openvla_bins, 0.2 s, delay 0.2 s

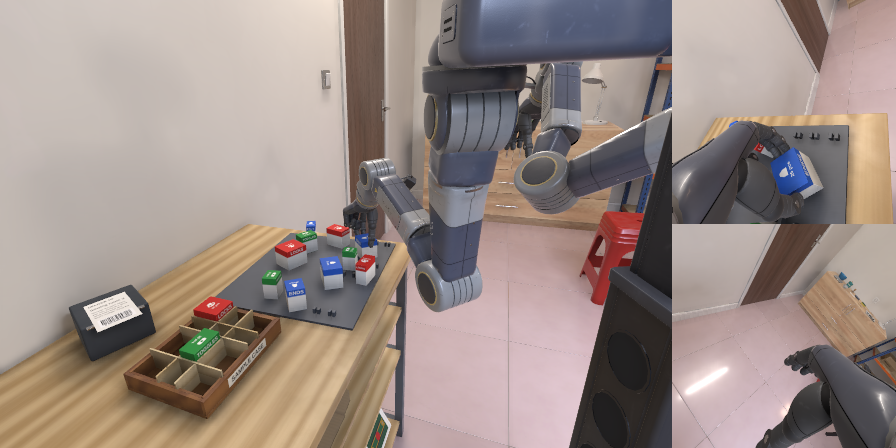R 473 -193 969, 5 93 37, 2 -37 93, 96, tips 15 -12 123, 21 106 124, 4 106 125, -13 107 122, -28 104 102. L 82 37 1032, 5 93 37, 32 33 -89, 55, tips 15 -12 124, 24 -82 126, 6 -82 125, -10 -40 67, -21 -39 60. Base. Camera 1259, -5 -93 -37

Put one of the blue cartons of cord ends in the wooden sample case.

128 128 128 128 128 128 255 128 128 128 128 128 128 128 128 128 128 128 128 128 128 128 128 128 128 128 128 128 87 129 123 127 128 130 128 128 130 128 128 128 125 128 128 125 128 128 128
